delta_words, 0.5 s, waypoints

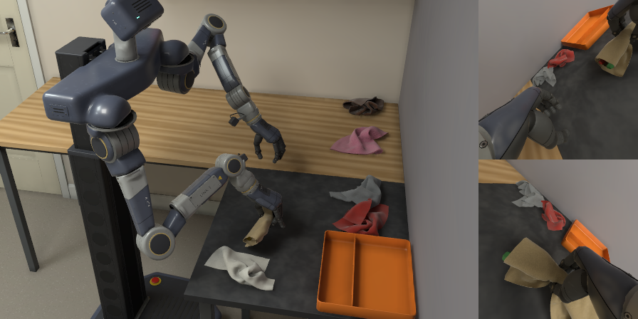R 79 1060 1318, 3 100 0, 99 -3 -11, 2, tips 17 33 124, 21 51 126, 4 49 125, -12 48 121, -28 90 109. L 86 1017 1611, 2 100 -1, -91 2 42, 40, tips 15 -20 124, 21 -75 125, 4 -75 125, -12 -75 122, -28 -77 109. Base. Camera 1129, -1 54 84, 100 1 0

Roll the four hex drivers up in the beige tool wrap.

R right 28 up 8 near 50 ccw 2 close 2t500515495i499491497m500496498r500500499l500500500 L right 0 open 1t500500500i500500500m500499500l500500500 B500500500
